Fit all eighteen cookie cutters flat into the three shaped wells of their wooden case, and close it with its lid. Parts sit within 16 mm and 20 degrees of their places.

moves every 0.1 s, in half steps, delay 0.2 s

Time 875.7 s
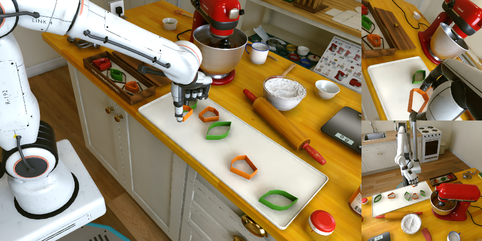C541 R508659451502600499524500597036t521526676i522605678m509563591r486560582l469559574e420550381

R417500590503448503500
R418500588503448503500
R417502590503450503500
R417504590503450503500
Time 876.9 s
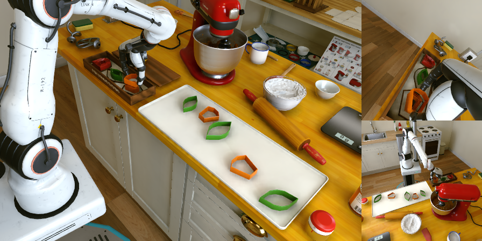C541 R462663500501600499431501573036t521527676i522605678m509563591r486560582l469559574e434555405

hold
R501498496502500501500
hold
R499498497
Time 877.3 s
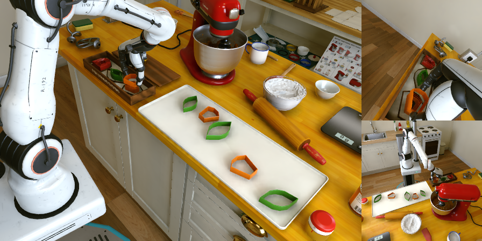C541 R461664501500600500431500573036t522526677i521605678m509563591r486560582l469559574e435556405

hold
hold
R500498496
hold
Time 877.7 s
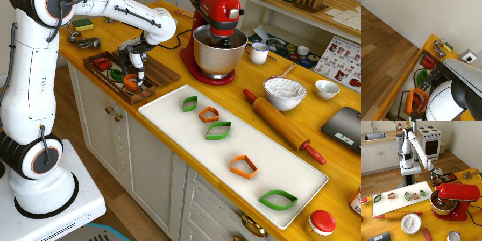C541 R461664501500600500431499573036t522526677i521605678m509563591r486560582l469559574e435556405

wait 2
R498498499499502497500
hold
R498500499499502497500
R501504498
R499510497
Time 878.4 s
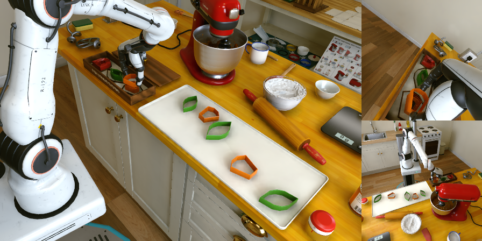C541 R461664501501600500432501573036t522526677i521605678m509563591r486560582l469559574e434555405

R499516497
R500520496500498500500
R501522496
R501520496503498499500
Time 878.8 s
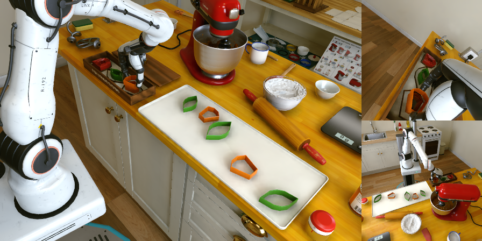C541 R461666501501600499433501574036t522526677i521605678m509563591r486560582l469559574e435556405

R500518496
R500512496500498500500
R501506498
R501500498
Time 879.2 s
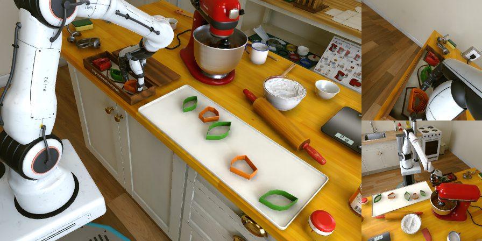C541 R461671501502600500431501573036t522526677i521605678m509563591r486560582l469559574e436557407

hold
hold
Rt500504500i501497500
R499502497t500499500i501500500
R499500497i500501500
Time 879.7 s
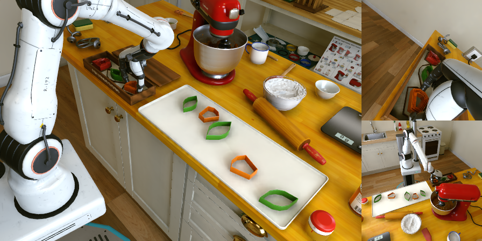C541 R461672501501600500431501572037t522526677i521605678m509563591r486560582l469559574e436557408

R499496497t500499500i500502500
R499486497t500498500i499503500
R501474498t500497500i500503500
R503460497t500496500i500504500m500499505r500498503l500499502
R511454494t500498500m500499508r500498506
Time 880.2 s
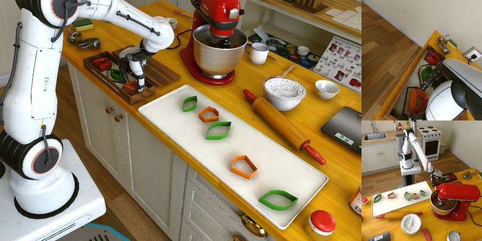C541 R461671501501600500431501572040t521524677i521608678m509563591r486560582l469559574e436557407

R529458486m500500509r500499505l501496505
R552472478m500499508r500500503l501497505
R576484470499502502500r500500503l501499503
R596494463m500500503r500500503l501500503
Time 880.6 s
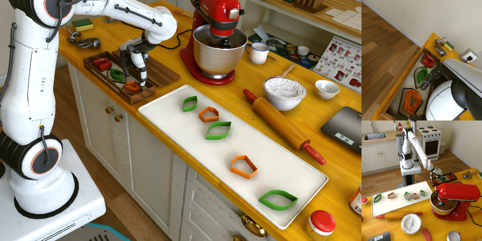C541 R464663499502600500431501572044t521521677i521611678m509562600r486558587l469557577e435555404

R607500459r500500503
R611502458500502500500r500500503l500500503
R609506457r500500503l500500502
R609510457l500500502
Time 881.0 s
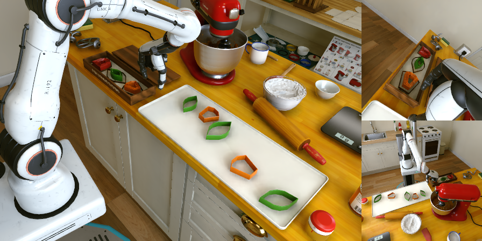C541 R484660493501600500432500573044t521521677i521611678m509562605r486558591l470555582e443558405

R602518461498500499500r500499501
R589524465
R562526473500502500500
R539522483
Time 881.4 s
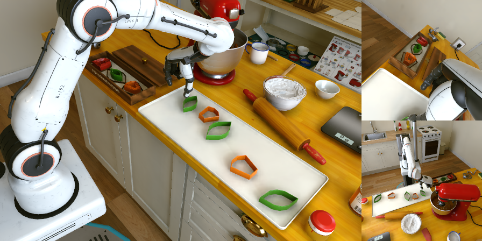C541 R508663484500600500432500573044t521521677i521611678m509562605r486557593l469555584e456565407

R518514492499500497500
R503508497
R498502499
hold
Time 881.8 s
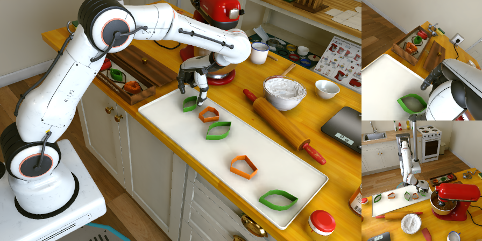C541 R518668481499600500433499574044t521521677i521611678m509562605r486557594l469555584e464569408

hold
hold
Rt500506500i500495500
hold
Rt500502500i500499500
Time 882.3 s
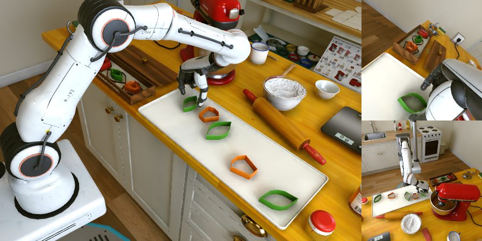C541 R518668481500600500433500574044t521521677i521611678m509562605r486557594l469555584e463569408

R498498499t500505499i500495499m500500499r500500499l501501499
R498500499501502498500t500501500i500499500m499500500r500500501l501501500
R498504499t500504499i500496499m500500499r500500499l500500499
R499510497t500499500i500500501m500500501r500500501l500500501
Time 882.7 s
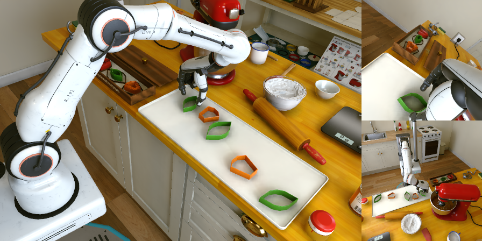C541 R518668481500600500433500574037t521526677i521607678m509562605r486557593l470555584e463569408

R501514498
R499516497t500499500i500501500
R499516497
R498512499
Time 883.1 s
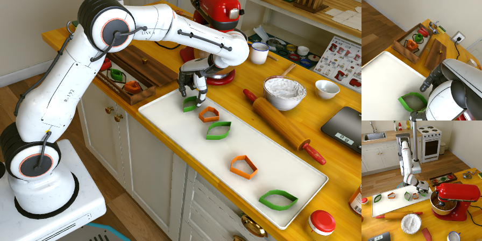C541 R519670481501600500433500574034t521528677i521606679m509562605r486557594l470555585e464570408

R498506499
hold
R499498497
hold
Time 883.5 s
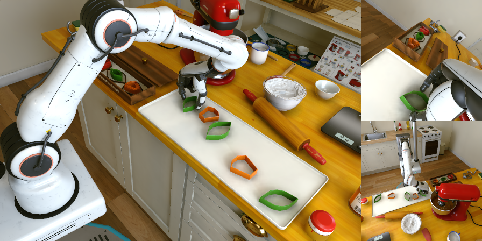C541 R518673481501600500433500574034t521528676i521605678m509562605r486557594l470556585e464570409

hold
Rt500505500i500496500
hold
Rt500505500i500496500
Rt500504500i500496500
Rt500504500i500496500
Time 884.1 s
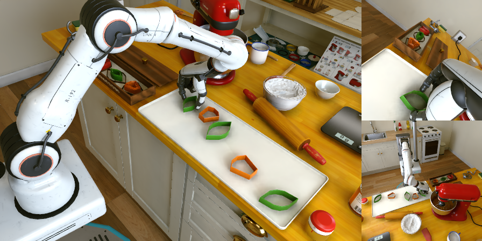C541 R518673481501600500433500574029t522532676i522603678m509562605r486557594l470556585e464570409

Rt500501500i500498500m500500499r500500499l500500499
Rt500505499i500495499m500500496r500500496l501500496
Rm500499495
R499496497t500507499i500493499m500500495r500500496l501501496
R499490497m500500495r500500496l501501496
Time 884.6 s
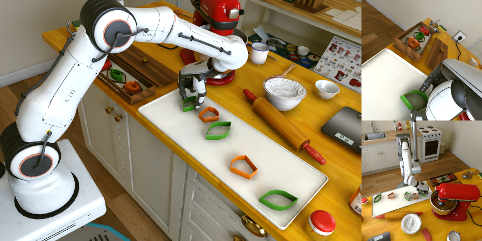C541 R518673481501600500433500574026t521534677i521601678m509562603r486557591l470556582e464570409

R498478499m500500496r500500496
R498464499m500500496r500501496l500501497
R492452503500504500500m500500496r500501496l500501497
R481448510500512500500
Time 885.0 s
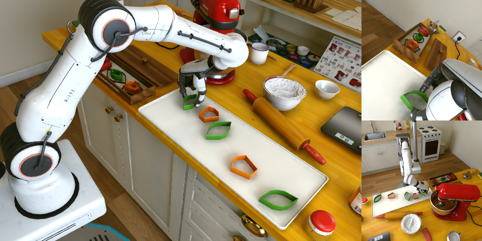C541 R518670481501600500433500574026t521534677i521601678m509562596r486557587l470557578e464570408

R462454519500526500500m500501497r499502498l500501498
R443466529500538500500
R427478538500548500500
R421490542500554500500t500506499i501493499r500502499
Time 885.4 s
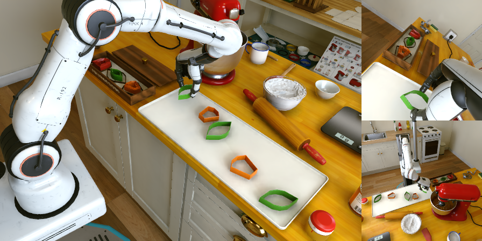C541 R513660484501600500445500583026t521534677i521601678m509563592r486558583l469558575e457564406

R416496544501556498500
R417498542503556499500
R422496538503552499500
R433496534503544497500
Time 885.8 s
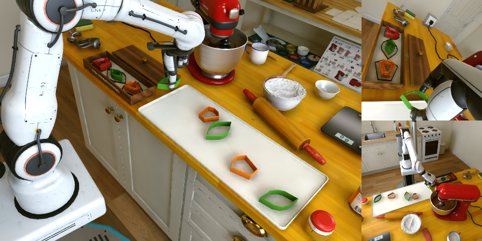C541 R495659494500600499482501598026t521534677i521600678m509563591r486560582l469559574e439555399

R443498529501538496500
R449500525501534498500
R455498521501528498500
R460498521501526498500
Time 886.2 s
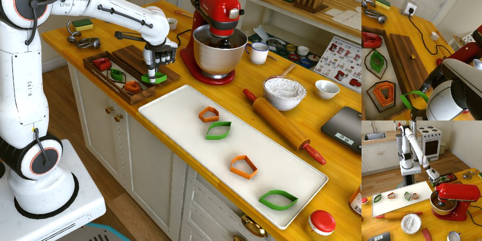C541 R481659501500600499516501599026t521534677i521600678m509563591r486560582l469559574e427551393

R462498519503524499500
R462498519502524501500
R463496518500524500500
R463498518500524500500
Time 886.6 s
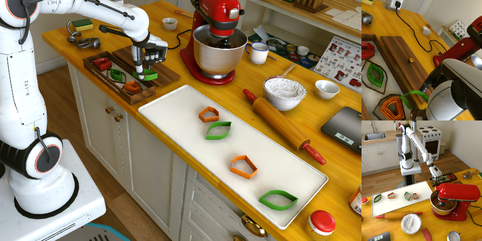C541 R472659505500600499535500594026t521534677i521600678m509563591r486560582l469559574e423551391

R463498518501526498500
R465498518500526500500
R461500521500526500500
R454502525500532500500
